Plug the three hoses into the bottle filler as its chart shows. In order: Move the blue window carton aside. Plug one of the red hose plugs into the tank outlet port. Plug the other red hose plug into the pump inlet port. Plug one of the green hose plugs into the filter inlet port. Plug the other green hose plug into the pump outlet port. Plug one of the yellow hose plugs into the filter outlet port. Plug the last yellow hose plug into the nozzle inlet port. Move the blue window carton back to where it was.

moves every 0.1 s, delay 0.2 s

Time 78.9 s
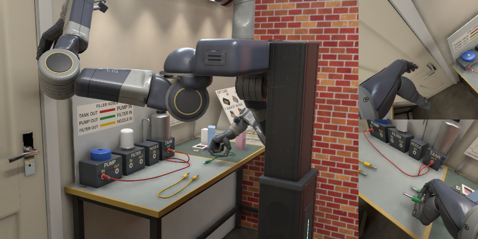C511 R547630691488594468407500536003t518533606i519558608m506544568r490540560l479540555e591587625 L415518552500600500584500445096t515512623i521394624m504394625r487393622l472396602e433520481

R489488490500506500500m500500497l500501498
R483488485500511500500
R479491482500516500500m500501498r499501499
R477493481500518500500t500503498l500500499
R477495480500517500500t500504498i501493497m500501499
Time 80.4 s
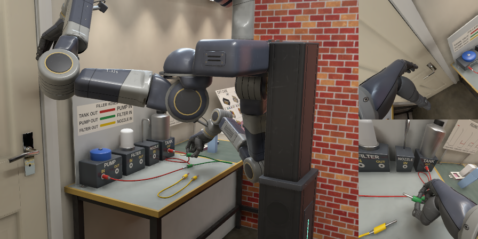C511 R513623666469594487462500593003t518534606i519558608m506545563r490543556l478541551e573609588 L414518552500600500584500445096t515512623i521394624m504394625r487393622l472396602e433521481

R477499480500518500500
R477500481500518499500
R477501481500518499500
R476500482500518500500
R476500482500518500500
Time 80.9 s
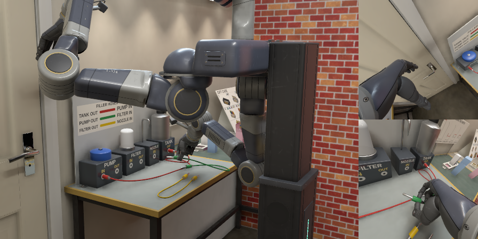C511 R499623656468595498496501600003t518534606i520558608m506545563r490543556l478541551e568610581 L414518552500600500584500445096t515512623i521394624m504394625r487393622l472396602e433521481

R477501483500518500500e494494542
R476502483500518500500
R476502483499518500500
R475502483499518500500
R474503484500517500500
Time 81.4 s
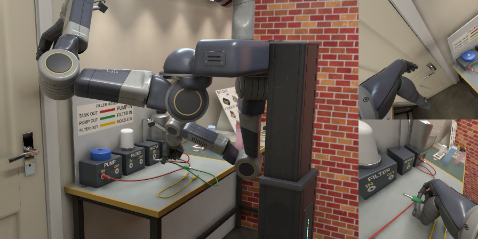C511 R486624646470595510529500596003t518534606i520558608m506545563r490543556l478541551e565608598 L414518552500600500584500445096t515512623i521394624m504394625r487393622l472396602e433521481

R472507488500515500500
R471512494499512501500
R474512503499507501500
R480510509500502500500
R489505507
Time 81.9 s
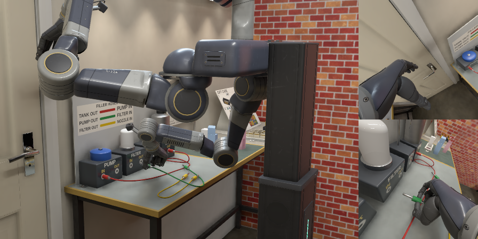C511 R470628641473595517555500584003t518534606i520558608m506545563r490543556l478541551e546601610 L414518552500600500584500445096t515512623i521394624m504394625r487393622l472396602e433521481

Rt501506497i501491495l500501499
R501499500t501505498i500492496
Rt501502499i500495497
Rl501500500
Rm500500501
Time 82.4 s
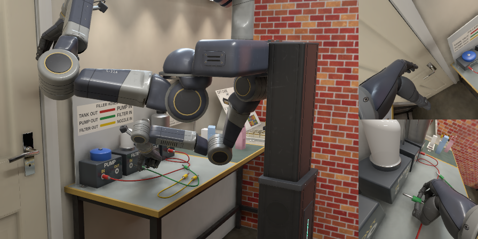C511 R466630644474595518555500583003t518533606i519558608m506545563r490543556l478542551e540599612 L414518552500600500584500445096t515512623i521394624m504394625r487393622l472396602e433521481

R501500501l501499501
R502500501
hold
hold
hold
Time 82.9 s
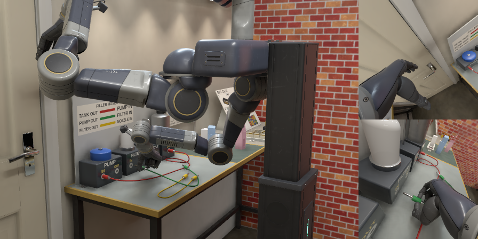C511 R466630644474595517555500583003t519533606i519558608m506545563r490543556l478541551e541599612 L414518552500600500584500445096t515512623i521394624m504394625r487393622l472396602e433521481

R496500504498498497500
R491500507496497494500e486488511
R492499507497498496500e487489510
R494499504
R496499503
R498499502
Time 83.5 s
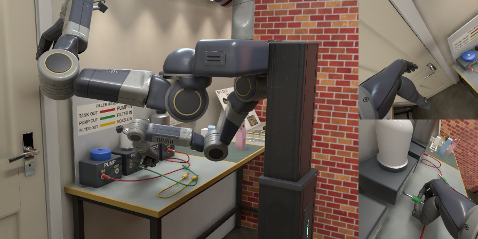C511 R463631646479597513553500585003t519533606i519558608m506545564r490543556l478541551e537595615 L414518552500600500584500445096t515512623i521394624m504394625r487393622l472396602e433521481

R499499501
hold
hold
hold
Rt500505497i501492495m500500501r500500501l500500501
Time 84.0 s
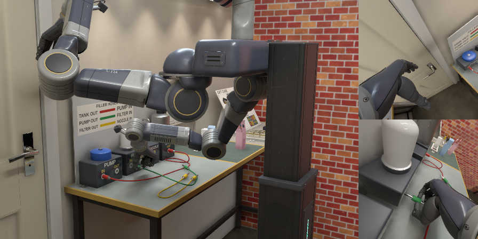C511 R461631647478597513553500585003t519533606i519558608m506545564r490543556l478541551e535595615 L414518552500600500584500445096t515512623i521394624m504394625r487393622l472396602e433521481

R501499500t500510495i502488493
R498499502m500500499
R495499503t501511495i503487493m500500499r500500499l500500499
R493499504
R492499504
R489498505t502514493i503485491
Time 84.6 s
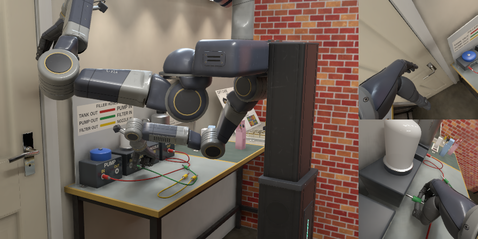C511 R460630648479597513553500585003t518533606i518557607m506545563r490543557l478541552e534594616 L414518552500600500584500445096t515512623i521394624m504394625r487393622l472396602e433521481

R486498506t503516491i504483489
R487499505t503519490i504481487
R486498505t504521488i505479486
R484498506t505522486i505477483
R483498506t507523485i506476482
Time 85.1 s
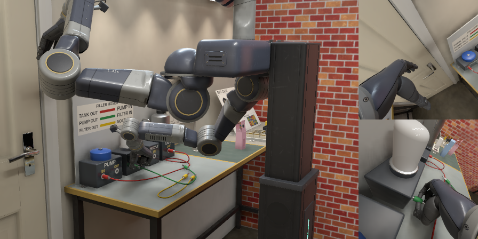C511 R457631650479597513554500584002t515535605i518558608m506545563r490543556l478541551e530591616 L415518552500600500584500445096t515512623i521394624m504394625r487393622l472396602e433521481

R485498506t507523486
R489498504
hold
R491498503
R497499501
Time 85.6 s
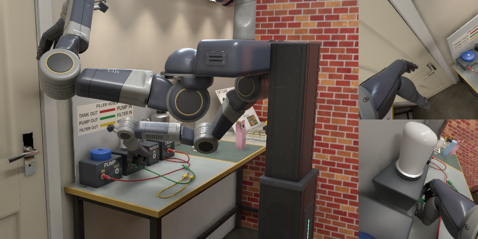C511 R454631651479597513554500584000t513536604i518558608m506545563r490543556l478541551e527589616 L415518552500600500584500445096t515512623i521394624m504394625r487393622l472396602e433521481

R504499499
R504499498
hold
hold
R501499499t504517490i504480487
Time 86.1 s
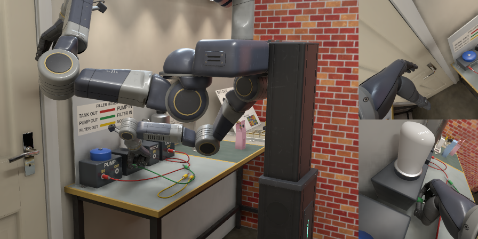C511 R455630651478597513553501585001t515536604i518558608m506545563r490543556l478541551e529591616 L414518552501600500584499446096t515512623i521394624m504394625r487393622l472396602e433521481

R500500500500500500500t501506497i501492497
Rt500499500i499500500
R501499499t500498500i500501499
R502497499t500496501i500502499
R504492498t500496500i500503499
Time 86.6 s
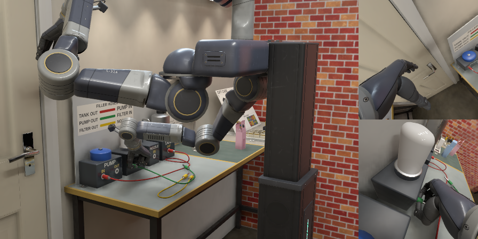C511 R455630651478597513553500585002t515535605i518559609m506545563r490543556l478541551e529591616 L414518551500600500584500445096t515512623i521394624m504394625r487393622l472396602e433520481

R507483497t500488501i499511499m500499505r500500503l500500503
R510477495t501492500m500500506r500499504l500499503e504498506
R516477494501497501500t501494501i499507500m500500506r500498507l501498506e513502506
R522478493501493502500t502499501i500501500m500500506r500499504l501499503
R527480496501489504500m500499505r500501503l500500503
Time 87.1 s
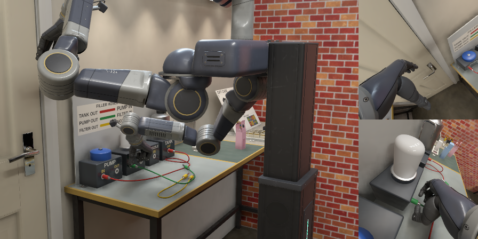C511 R457624650478597513553501585018t515524606i517569608m506544567r490542559l478541553e531591617 L414518552500600500584500445096t515512623i521394624m504394625r487393622l472396602e433521481

R528480499502485505500t501500500r500500502l500500502
R528480502502483505500
R528480504502483505500m500500501r500500502
R528481506502483506500r500500502l501500501e538512490
R528482508501483506500
